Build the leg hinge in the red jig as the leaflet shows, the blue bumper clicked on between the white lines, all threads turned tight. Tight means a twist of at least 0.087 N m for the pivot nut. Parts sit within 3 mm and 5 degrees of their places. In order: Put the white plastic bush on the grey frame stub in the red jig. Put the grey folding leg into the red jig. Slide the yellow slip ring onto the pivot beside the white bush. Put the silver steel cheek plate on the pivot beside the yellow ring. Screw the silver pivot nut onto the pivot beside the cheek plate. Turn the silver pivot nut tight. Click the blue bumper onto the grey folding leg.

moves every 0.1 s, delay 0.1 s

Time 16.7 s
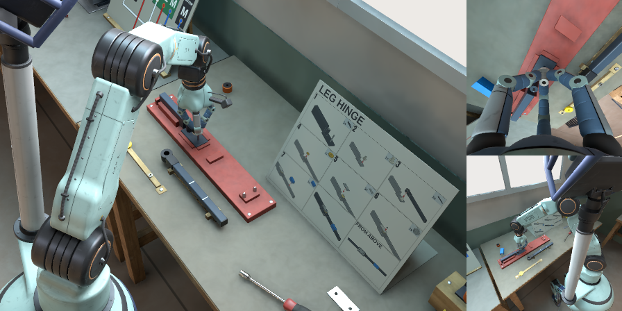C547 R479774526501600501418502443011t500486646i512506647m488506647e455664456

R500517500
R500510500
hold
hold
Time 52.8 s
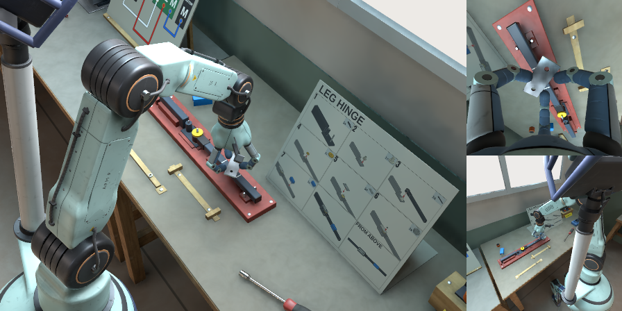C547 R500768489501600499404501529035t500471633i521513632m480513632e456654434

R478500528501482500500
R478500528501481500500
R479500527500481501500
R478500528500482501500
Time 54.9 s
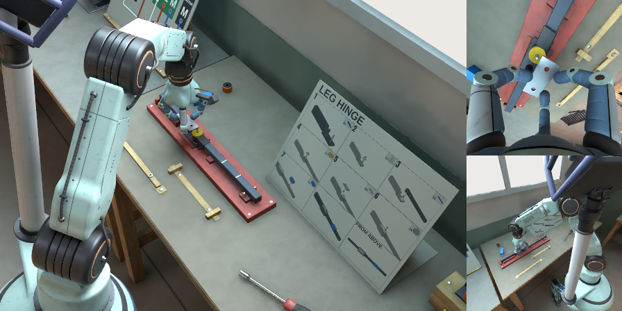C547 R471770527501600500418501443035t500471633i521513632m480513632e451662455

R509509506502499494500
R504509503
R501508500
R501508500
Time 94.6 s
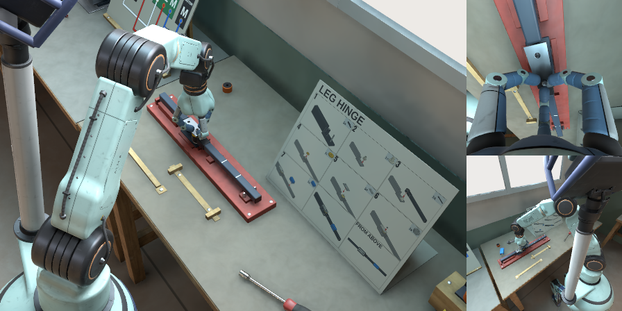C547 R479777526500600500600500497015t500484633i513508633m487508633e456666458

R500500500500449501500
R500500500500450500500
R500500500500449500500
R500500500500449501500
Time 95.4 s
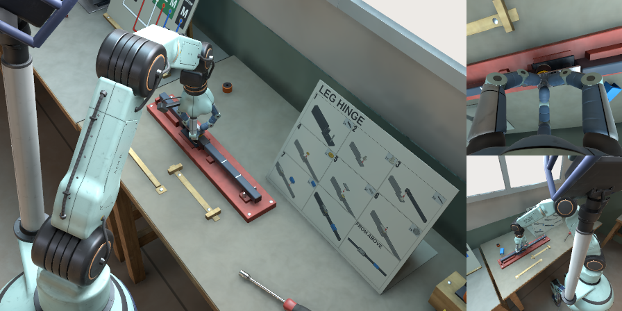C547 R479777526500600501496499600015t500484633i513508633m487508633e456666458

R500500500500449500500
R500500500500448500500
R500500500500448500500
R500500500500449500500
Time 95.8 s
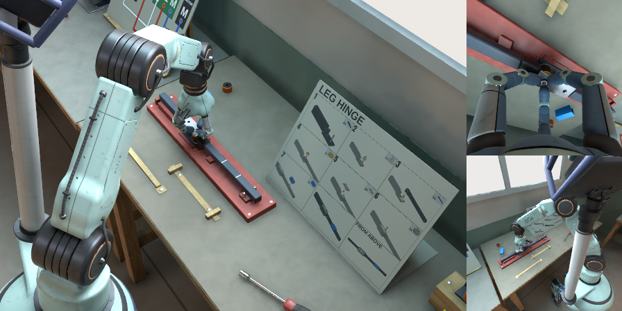C547 R479777526500600500434500575015t500484633i513508633m487508633e456666458

R500500500500449501500
R500500500500449501500
R500500500500448500500
R500500500500449500500
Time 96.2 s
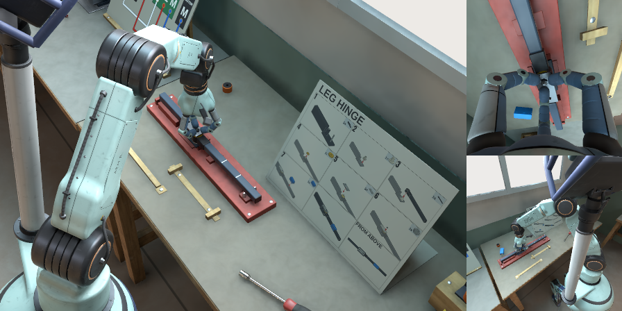C547 R479777526499600500400499507015t500484633i513508633m487508633e456666458

R500500500500453500500
R500500500500471500500
R500500500500490500500
hold
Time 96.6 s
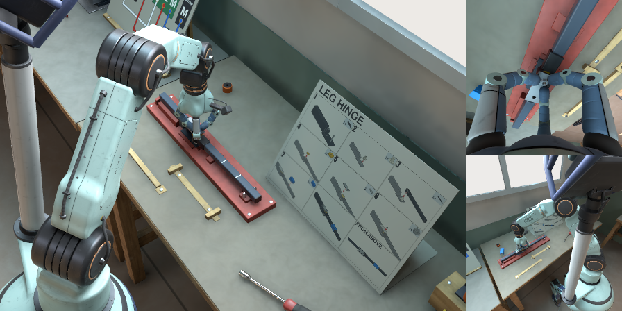C547 R479777526500600500416500447015t500484633i513508633m487508633e456666458

hold
Rt500505500i495498500m504497500
hold
Rt500505500i495497500m505497500
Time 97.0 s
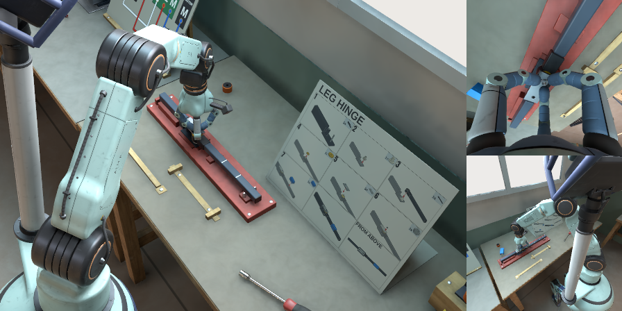C547 R479777526500600500416500445011t500487633i512507633m488507633e456666458

Rt500505500i495497500m505498500
Rt500501499i498499499m502499499
Rt500502497i496497496m504498496
R500501500500503500500t500503497i495497495m505497495
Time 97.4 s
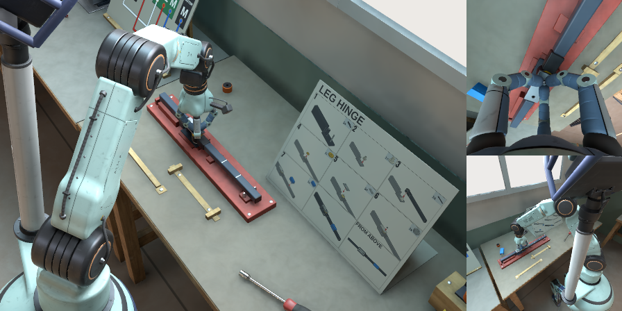C547 R479777526500600500416500445005t500489633i509506634m490505634e456666458

R500501500500520500500t500503498i496497496
R500500500500538500500
R500500500500547500500t500503498i495498496
R500500500500549500500
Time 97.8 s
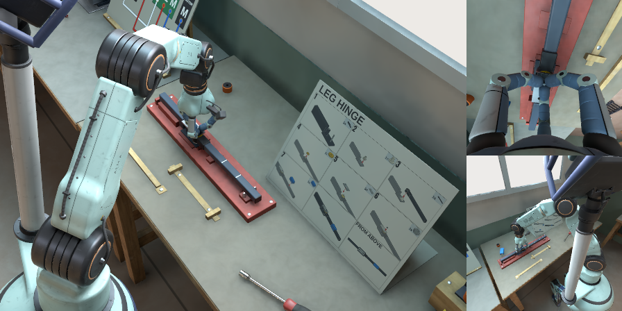C547 R479777526499600500402499481004t500490632i509505632m491505632e456666458

R500500500500549499500t500504498i494497496m505496496
R500500500500548499500
R500500500500548500500
R500501500500549500500t500504497i493497495m506496495
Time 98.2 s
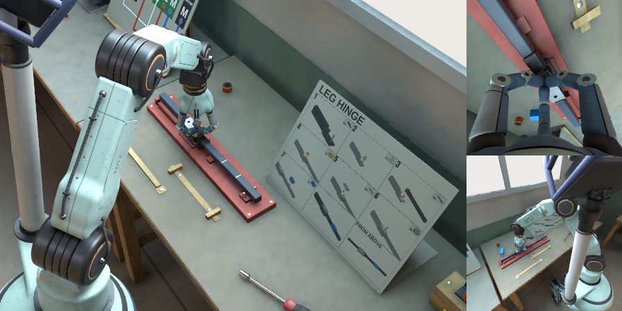C547 R479777526500600500415500552004t500490632i509505632m491505632e455666458

R500501500499548500500
R500500500499548500500
R500500500500548500500
R500500500500548500500
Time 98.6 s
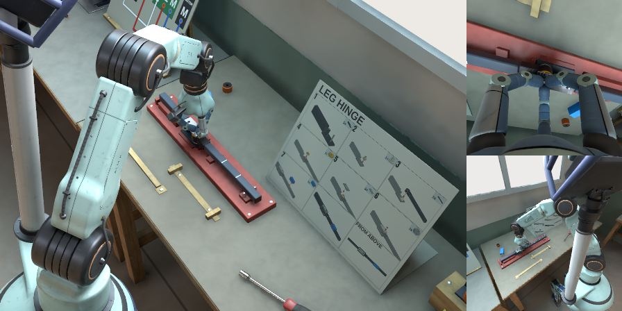C547 R479777526500600500480500598004t500490632i509505632m491505632e456666458

R500500500500549500500
R500500500500545499500
R500500500500528499500
hold
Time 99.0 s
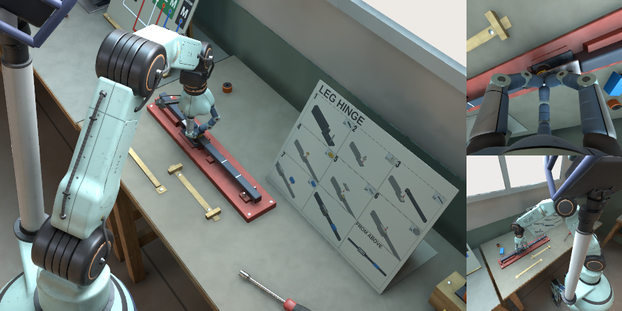C547 R479777526500600500537500593004t500490632i509505632m491505632e456666458

hold
hold
Rt500509494i487494490m512492490
R500500500500504500500t500511492i484492487m515490487
R500500500500523500500t500512491i483492486m515490486
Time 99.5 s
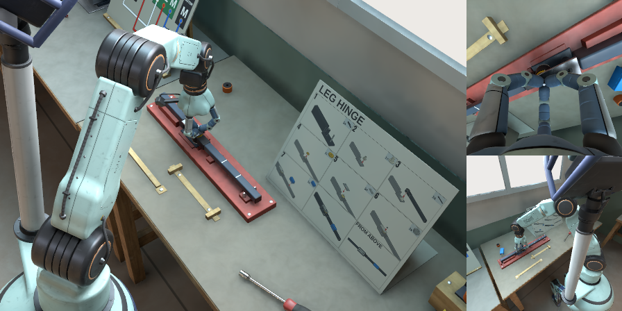C547 R479777526500600500541500591004t500490632i509505632m491505632e455666458

R500500500500543500500i483491485m516489485
R500500500500553500500t500513490i482491484
R500500500500554500500m517489484
R500500500500555500500t500514489i481491483m518488483
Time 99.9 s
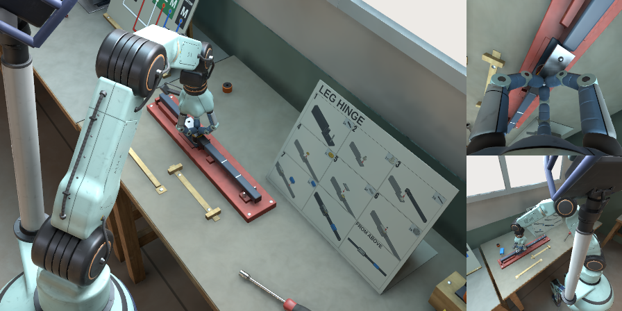C547 R479777526500600500587500549004t500490632i509505632m491505632e456666458

R500500500500551500500i480490482m518488482
R500500500500532500500
Rt500515488i479490481m519487481
Ri479489480m520487480
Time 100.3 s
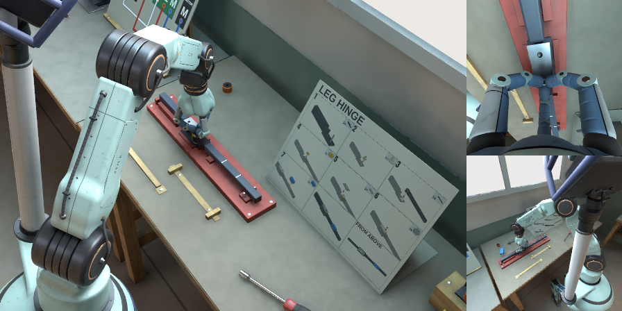C547 R479777526499600501600501492004t500490632i509505632m491505632e456666458

Rt500516487i478489479m520487479
R500500500499504500500
R500500500499520499500t500517486i477489477m521486478
R500500500500533499500
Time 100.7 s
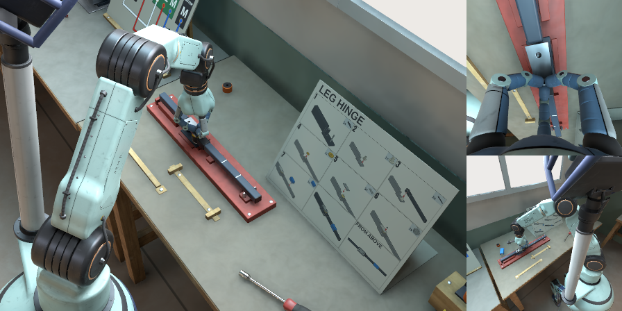C547 R479777526499600500599501486004t500490632i509505632m491505632e456666458

R500500500500525500500t500517485i476488476m522485476
R500500500500510500500
Rt500518484i475488474m523485474
hold
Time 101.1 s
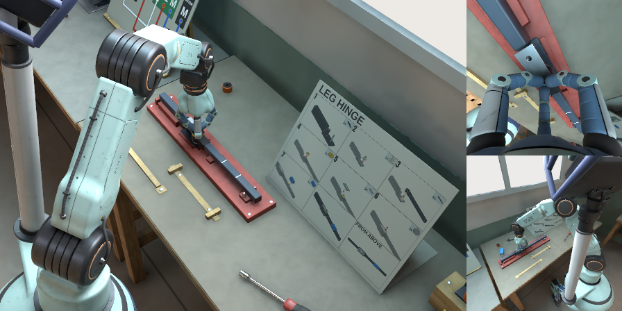C547 R479777526500600500591500458004t500490632i509505632m491505632e456666458

R500500500500504500500
R500500500500520500500
R500500500500534500500
R500500500500526500500
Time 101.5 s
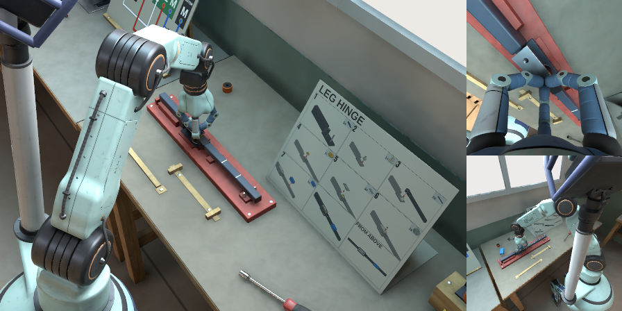C547 R479777526500600500581500441004t500490632i509505632m491505632e456666458

hold
hold
hold
R500500500500520500500
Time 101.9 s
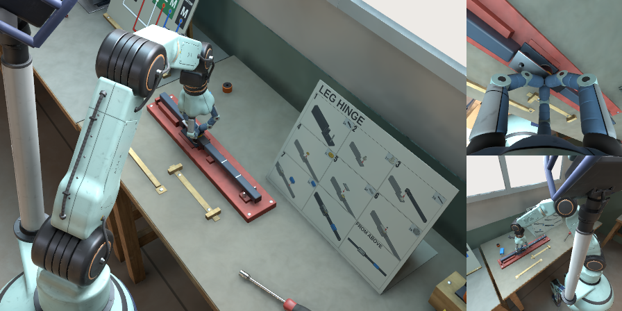C547 R479777526500600500571501430004t500490632i509505632m491506632e456666458

R500500500500536500500
R500500500499527500500
hold
R500500500500502500500m522483474
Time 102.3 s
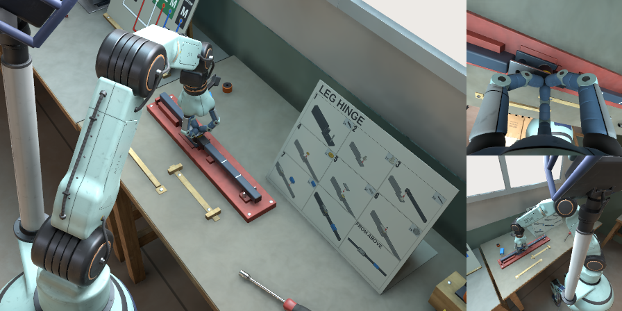C547 R479777526499600500543500410005t500490632i510505633m491506632e456666458

hold
Rt500514489i479490481m518487482
Rt500505497i491497495m507495495
Rt500499500i501500500m499501500
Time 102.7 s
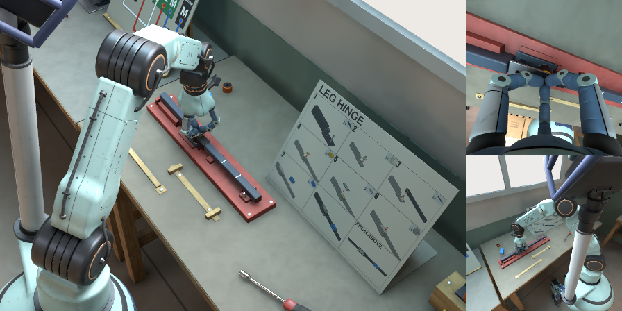C547 R479777526500600500543500410005t500490632i510505633m491506633e456666458

Rt500497500i503502500m497502500
Rt500494500i505503500m495503500
Rt500493500i505504500m494503500
Rt500496500m496501500
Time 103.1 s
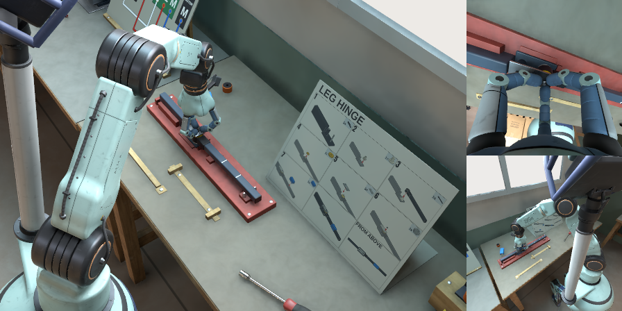C547 R479777526499600500542500409012t500486633i513506633m488508633e456666458

hold
hold
hold
R500490500t500488500i510506500m490506500
R500480502500501500500t500485501i513507500m487507500
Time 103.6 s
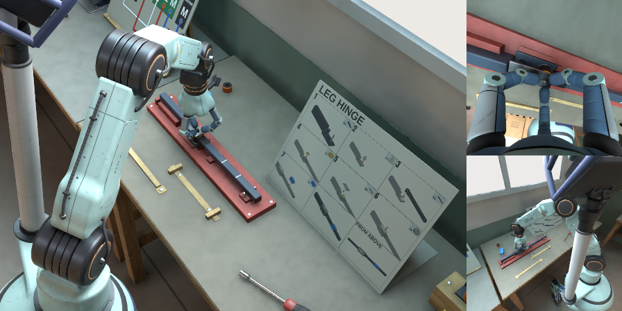C547 R479777526499600500542500409018t500483632i515509633m485509633e456666458

R501477513500503500500
R501481526500505500500i506504500
R502490538500506500500
R503496546500506499500t500499499
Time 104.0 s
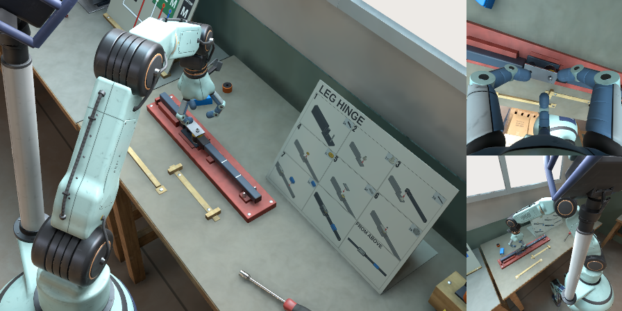C547 R479767537499600500536500407047t500468633i527516633m473515633e455668462

R502500548500506499500t500500499
R502501549500506500500
R502504549500506500500
R503508546501506499500
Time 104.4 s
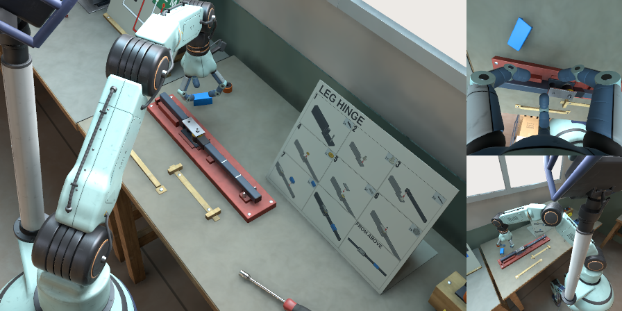C547 R480768558500600499528499404047t500468632i527516633m473516633e455684478

R503516537501506499500
R501522526501506500500
R500521513501505500500
R501515505
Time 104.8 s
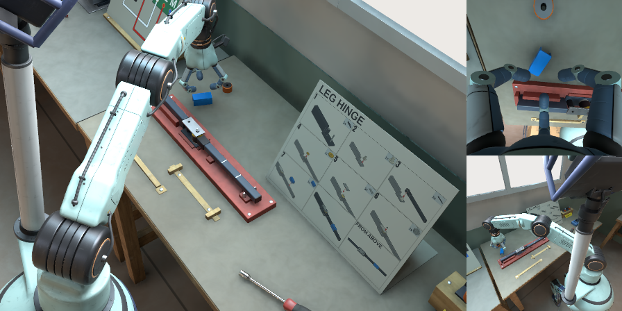C547 R481776570500600499519499402047t500468632i527516633m473516633e455700488

R501507501501501499500
R500502500
hold
hold
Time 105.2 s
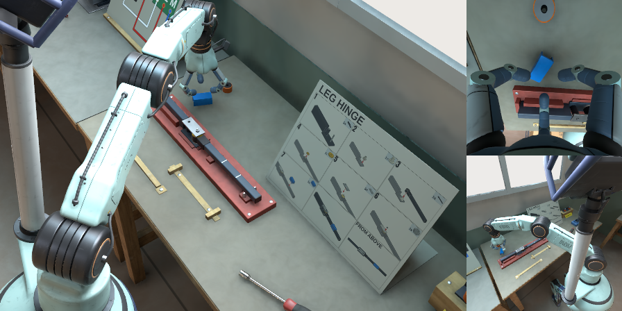C547 R481778570501600500518500402047t500468632i527516633m473516633e455701488

hold
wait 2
R500511500500500501500
R500521499
R500521499
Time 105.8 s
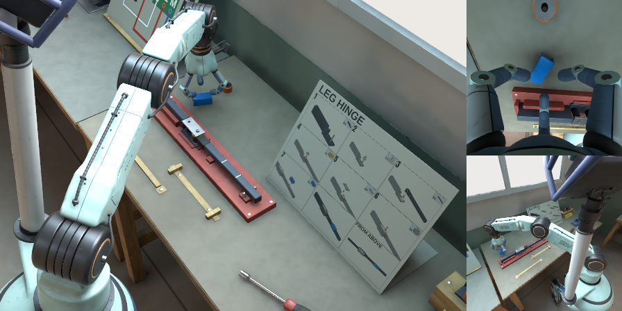C547 R481781570500600500519500402047t500468632i527516633m473516633e455701488

R500516500500501500500
R500513500
R500512500
R500507500
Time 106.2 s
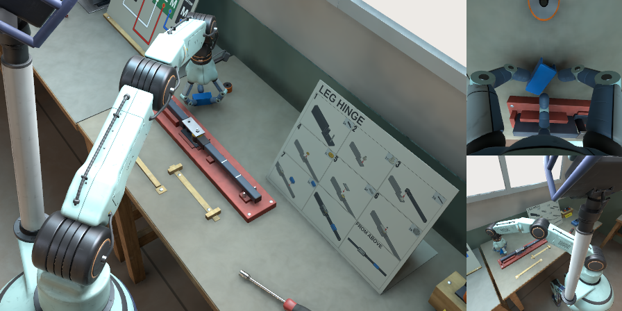C547 R481788570500600500518500402047t500468632i527516633m473516633e456704489

hold
hold
R500500500t500504500i496497500m504498500
hold
Ri496497500m504498500
